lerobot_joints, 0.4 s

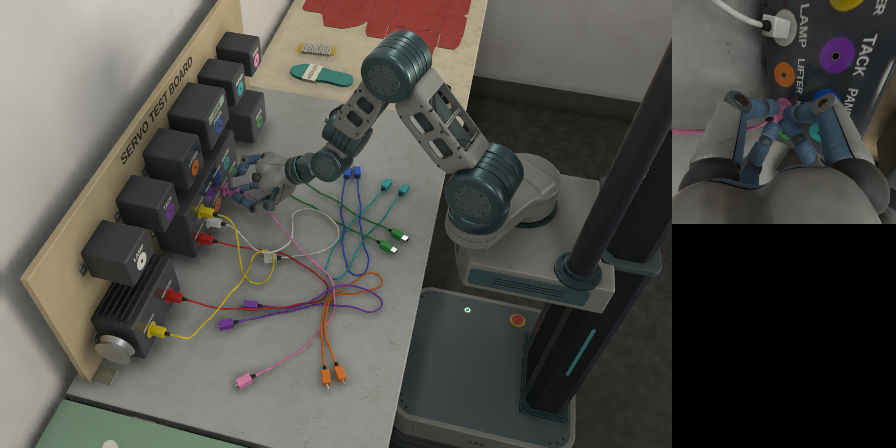R joints -56 74 40 124 -19 -40 24, 677 65 879, 86 -1 -52, 36 -71 60, 9, tips 0 -20 155, 11 0 151, 0 8 149, -20 0 155. Torso joints 587. Base. Camera 223 992 1932, 15 -63 -76, -97 -24 1
{"j1.pos": -56.3, "j2.pos": 74.1, "j3.pos": 40.2, "j4.pos": 123.7, "j5.pos": -19.4, "j6.pos": -39.9, "j7.pos": 23.5, "grip.pos": 6, "thumb_x.pos": 0.0, "thumb_y.pos": -20.4, "thumb_z.pos": 155.3, "index_x.pos": 11.2, "index_y.pos": 0.0, "index_z.pos": 150.8, "middle_x.pos": 0.0, "middle_y.pos": 7.6, "middle_z.pos": 149.5, "ring_x.pos": -19.8, "ring_y.pos": 0.0, "ring_z.pos": 154.9, "t1.pos": 586.8, "forward.pos": 0.0, "left.pos": 0.0, "turn_left.pos": 0.0}

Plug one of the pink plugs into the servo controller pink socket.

{"j1.pos": -55.6, "j2.pos": 72.2, "j3.pos": 41.2, "j4.pos": 121.0, "j5.pos": -17.7, "j6.pos": -38.8, "j7.pos": 25.6, "grip.pos": 0, "thumb_x.pos": 0.0, "thumb_y.pos": 7.3, "thumb_z.pos": 136.7, "index_x.pos": -18.4, "index_y.pos": 0.0, "index_z.pos": 125.3, "middle_x.pos": 0.0, "middle_y.pos": -19.2, "middle_z.pos": 125.7, "ring_x.pos": 21.5, "ring_y.pos": -1.0, "ring_z.pos": 121.7, "t1.pos": 586.8, "forward.pos": 0.1, "left.pos": 0.0, "turn_left.pos": 0.0}
